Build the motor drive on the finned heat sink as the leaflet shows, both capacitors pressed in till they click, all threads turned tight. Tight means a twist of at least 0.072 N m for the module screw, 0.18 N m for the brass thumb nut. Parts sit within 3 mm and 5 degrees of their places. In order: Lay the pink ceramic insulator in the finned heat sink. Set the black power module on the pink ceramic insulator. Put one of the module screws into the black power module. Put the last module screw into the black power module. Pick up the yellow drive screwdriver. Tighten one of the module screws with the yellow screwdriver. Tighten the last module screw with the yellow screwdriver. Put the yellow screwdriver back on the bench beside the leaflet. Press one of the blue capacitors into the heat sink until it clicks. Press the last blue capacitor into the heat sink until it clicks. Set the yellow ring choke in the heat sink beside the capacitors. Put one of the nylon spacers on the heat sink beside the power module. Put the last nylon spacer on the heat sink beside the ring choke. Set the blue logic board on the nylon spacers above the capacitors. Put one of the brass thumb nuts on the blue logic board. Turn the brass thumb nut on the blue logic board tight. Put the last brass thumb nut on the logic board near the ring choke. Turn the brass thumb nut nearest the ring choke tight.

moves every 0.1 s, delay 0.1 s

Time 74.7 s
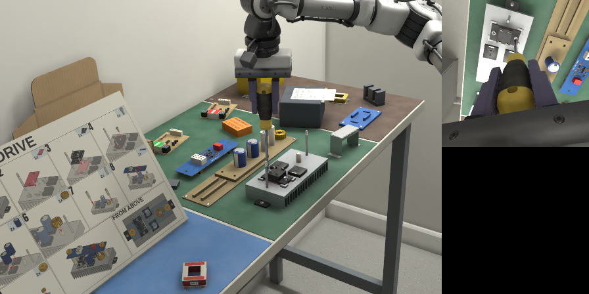C528 R512629532500600500400500507031e595594555

R501500500500444500500e501499500
R502500501500448500500
R501502500500466500500
R500504500
R500504500
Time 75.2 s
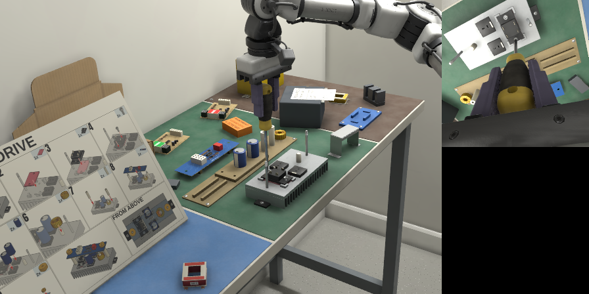C528 R512630532500600500425500434031e595596556

R500504500500504500500
R500503500500522500500
R500502499500542500500
R499502499500553500500
R498502500500556499500
